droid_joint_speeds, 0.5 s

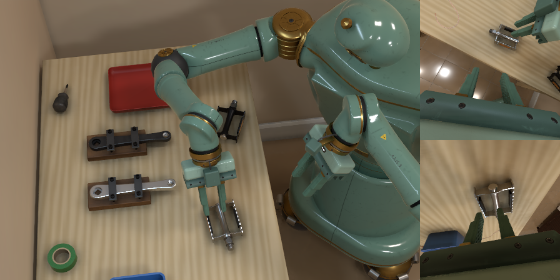R joints 104 42 -62 106 115 -101 -139, 626 -127 856, 30 38 -87, -79 61 0, 27. L joints 124 22 -62 119 130 -126 110, 509 23 961, 43 -25 -87, -50 -86 0, 42. Torso joints 83. Camera 1229 377 2216, -44 -37 -81, -62 78 -2

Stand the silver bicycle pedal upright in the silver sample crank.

[-0.02, -0.02, -0.01, -0.01, -0.03, 0.01, -0.02, 0.75, 0.00, 0.00, 0.00, 0.00, 0.00, 0.00, 0.00, 0.62, 0.000]
